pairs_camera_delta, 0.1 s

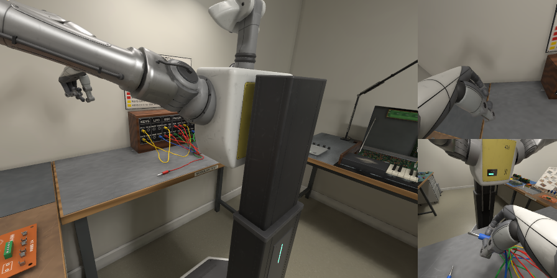R -14 -117 1131, 48 83 30, 2 33 -94, 0, tips 18 39 122, 20 61 123, 7 49 68, -11 47 61. L -470 -144 708, 4 84 54, 93 17 -33, 5, tips 17 -35 122, 18 -66 124, 7 -47 80, -11 -43 71. Base. Camera 451, 6 -95 -32

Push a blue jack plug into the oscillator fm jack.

R: position x=-10 y=-5 z=-13 rotation rx=+0.8 ry=-13.2 rz=-4.5 thumb thumb_x=+3 thumb_y=+22 thumb_z=-10 index index_x=+4 index_y=-21 index_z=-12 middle middle_x=+0 middle_y=-1 middle_z=+1 ring ring_x=+0 ring_y=+0 ring_z=-1 | L: position x=+0 y=+0 z=+0 rotation rx=+0.0 ry=+0.0 rz=+0.0 grip=-1 thumb thumb_x=+0 thumb_y=+0 thumb_z=+0 index index_x=+0 index_y=+0 index_z=+0 middle middle_x=+0 middle_y=+0 middle_z=+0 ring ring_x=+0 ring_y=+0 ring_z=+0 | base forward=+0 left=+0 turn_left=+0.0
